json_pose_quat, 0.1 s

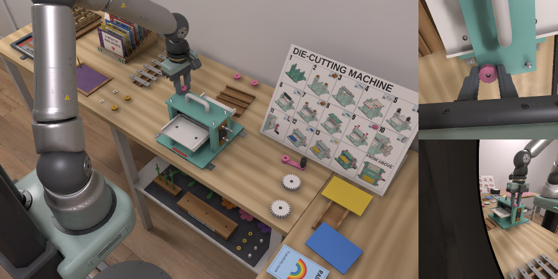R 516 80 143, 0 0 -100, -99 13 0, 26. Camera -168 -634 981, 50 45 -74, 63 -78 -5
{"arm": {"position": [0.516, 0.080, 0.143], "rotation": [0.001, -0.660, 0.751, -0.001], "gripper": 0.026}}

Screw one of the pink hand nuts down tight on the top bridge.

{"arm": {"position": [0.514, 0.079, 0.143], "rotation": [0.001, -0.471, 0.882, -0.002], "gripper": 0.016}}
